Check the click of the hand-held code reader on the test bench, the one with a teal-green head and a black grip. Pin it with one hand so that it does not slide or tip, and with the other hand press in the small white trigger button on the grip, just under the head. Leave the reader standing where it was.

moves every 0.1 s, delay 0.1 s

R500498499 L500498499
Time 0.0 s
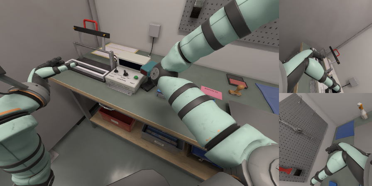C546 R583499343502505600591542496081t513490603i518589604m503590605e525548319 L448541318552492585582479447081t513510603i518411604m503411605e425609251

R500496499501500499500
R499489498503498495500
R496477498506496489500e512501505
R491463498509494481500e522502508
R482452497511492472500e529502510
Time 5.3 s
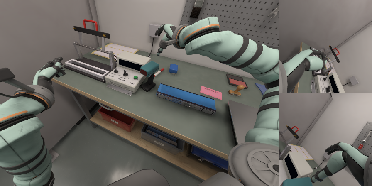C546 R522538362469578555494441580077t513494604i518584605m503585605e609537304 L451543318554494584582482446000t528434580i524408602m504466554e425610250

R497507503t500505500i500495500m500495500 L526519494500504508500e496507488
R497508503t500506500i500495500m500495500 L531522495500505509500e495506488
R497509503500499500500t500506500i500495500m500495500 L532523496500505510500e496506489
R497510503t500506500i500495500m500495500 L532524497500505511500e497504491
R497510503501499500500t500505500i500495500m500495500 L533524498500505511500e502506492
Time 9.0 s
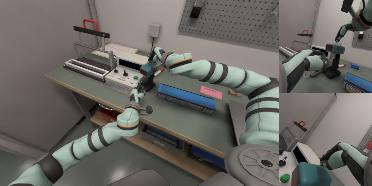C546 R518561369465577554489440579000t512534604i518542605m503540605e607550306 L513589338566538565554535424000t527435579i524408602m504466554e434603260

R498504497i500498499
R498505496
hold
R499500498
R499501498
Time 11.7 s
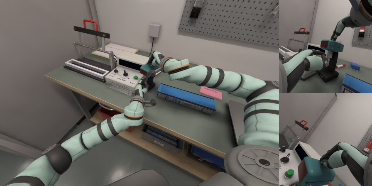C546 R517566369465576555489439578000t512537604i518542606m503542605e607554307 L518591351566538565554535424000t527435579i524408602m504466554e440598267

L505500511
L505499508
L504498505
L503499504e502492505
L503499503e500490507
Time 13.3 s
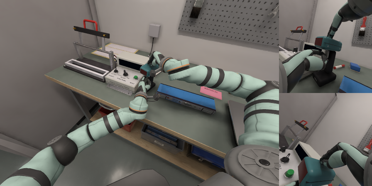C546 R517566369465576555489439578000t512537604i518542606m503542606e607553307 L521592356566538565554535424000t527435579i524407601m504466554e443593271

R499495500 L488496478e483508492
R500486500499500500500t501502499i500495498m500498499 L488494472i500501501e482509490
R502476496t501489502i501511502m499514503 L487492467e482513487
R504470490t501467502i503534503m499532504 L486492464e483514485
R505467487t500458500i501542501m500540501 L487493465e485512485
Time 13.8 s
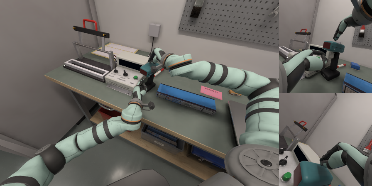C546 R518560368465577553489440579000t511533604i518541605m503544606e607550306 L515590342566538565554535424000t527435579i525408602m504466554e434599264

R506469487t501465497i499538497m501534497 L489493470
R508474485 L492495478
R509480485 L495497485
R507486488m500503499 L497498490
R504491492 L498498494
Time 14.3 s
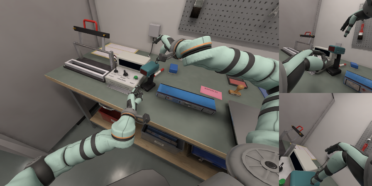C546 R522546361465577554489440579081t513490603i518587605m503589606e612540301 L510587329566538565554535424000t527435579i524408602m504466554e429605258

R501495495
hold
hold
hold
hold
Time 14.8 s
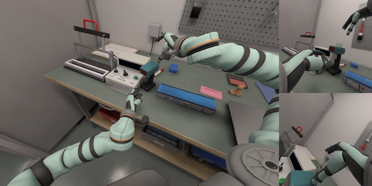C546 R523544359465577554489440579081t513489603i518587605m503590605e613538299 L509587328566538565554535424000t527435579i524408602m504466554e428605257

hold
hold
hold
hold
hold
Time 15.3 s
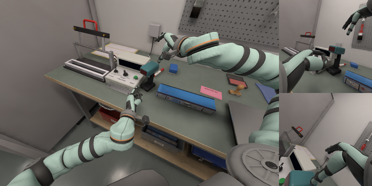C546 R523544359465577554489440579081t513489603i518587605m503590605e613538299 L509587328566538565554535424000t527435579i524408602m504466554e428605257

done
